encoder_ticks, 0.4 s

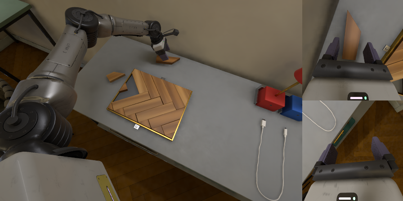R joints 21 78 -27 135 -127 78 61, 415 -385 166, 48 -7 -88, -16 -99 0, 94. L joints 82 62 -107 66 -57 45 -54, 606 504 65, 37 -34 -87, -68 -74 0, 66. Torso joints 281. Base. Head 56 63. Camera 195 52 650, 25 37 -89, 83 -56 0
2283,2941,1738,3583,606,2938,2737,94,2982,2749,829,2798,1396,2564,1433,66,281,0,0,2048,2683,2769

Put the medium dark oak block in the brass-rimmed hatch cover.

2283,2940,1738,3583,606,2939,2738,94,2942,2717,842,2757,1414,2547,1408,66,281,0,0,2048,2683,2769
